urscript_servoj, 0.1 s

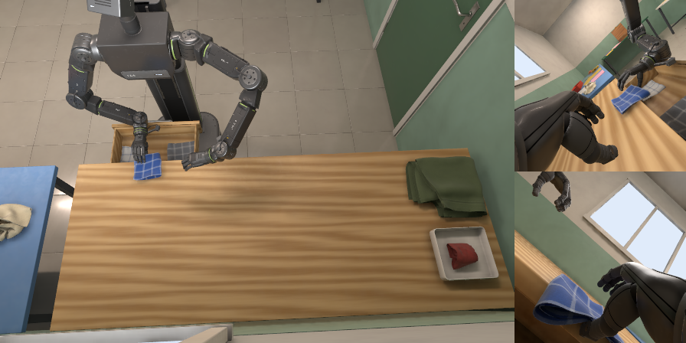R joints 5 35 -73 110 -81 -68 103, 392 -67 803, 81 7 -59, 59 5 81, 59, tips 12 3 105, 18 75 105, 4 75 105, -11 75 102, -23 75 92. L joints 98 57 -126 94 -16 45 79, 477 181 915, 1 -34 -94, -3 94 -35, 44, tips 12 -11 104, 18 -67 105, 3 -68 105, -11 -68 102, -24 -70 91. Torso joints 723. Base. Camera 1063 432 2217, -38 2 -92, 5 100 0
servoj([0.0899, 0.6053, -1.2751, 1.9180, -1.4175, -1.1907, 1.8009]) # right
rq_move(68) # right
set_thumb([0.012, 0.003, 0.105]) # right
set_index([0.018, 0.075, 0.105]) # right
set_middle([0.004, 0.075, 0.105]) # right
set_ring([-0.011, 0.075, 0.102]) # right
set_little([-0.023, 0.075, 0.092]) # right
servoj([1.7023, 0.9928, -2.1944, 1.6406, -0.2765, 0.7838, 1.3811]) # left
rq_move(116) # left
set_thumb([0.012, -0.011, 0.104]) # left
set_index([0.018, -0.067, 0.105]) # left
set_middle([0.003, -0.068, 0.105]) # left
set_ring([-0.011, -0.068, 0.102]) # left
set_little([-0.024, -0.070, 0.091]) # left
set_torso([0.723])
set_base([0.000, 0.000, 0.0000])

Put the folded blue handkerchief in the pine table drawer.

servoj([0.0897, 0.6081, -1.2718, 1.9307, -1.4141, -1.1911, 1.7925]) # right
rq_move(75) # right
set_thumb([0.012, 0.004, 0.105]) # right
set_index([0.018, 0.074, 0.105]) # right
set_middle([0.004, 0.074, 0.105]) # right
set_little([-0.023, 0.076, 0.091]) # right
set_thumb([0.013, -0.010, 0.105]) # left
set_index([0.018, -0.068, 0.105]) # left
set_ring([-0.011, -0.068, 0.103]) # left
